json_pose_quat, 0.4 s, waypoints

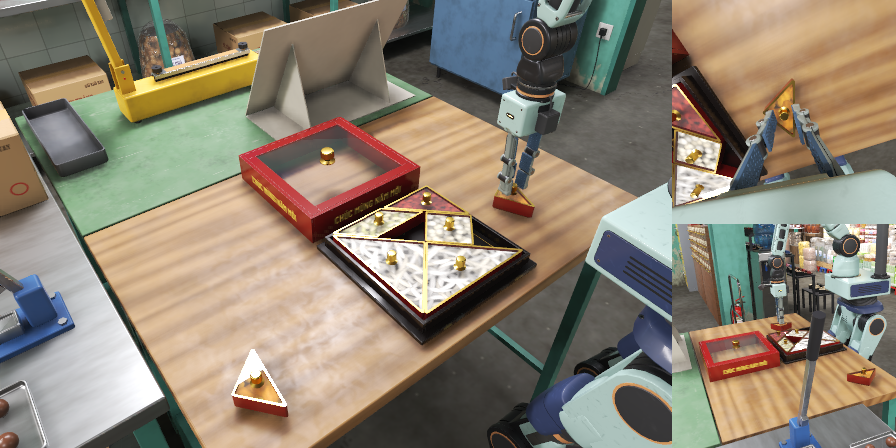R 375 -21 59, -1 0 -100, -5 -100 0, 30. Camera -163 701 656, 66 -39 -64, -52 -85 -2
{"arm": {"position": [0.375, -0.021, 0.059], "rotation": [0.001, 1.000, -0.025, -0.005], "gripper": 0.030}}

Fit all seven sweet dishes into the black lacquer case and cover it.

{"arm": {"position": [0.375, -0.021, 0.055], "rotation": [0.001, 1.000, -0.025, -0.003]}}
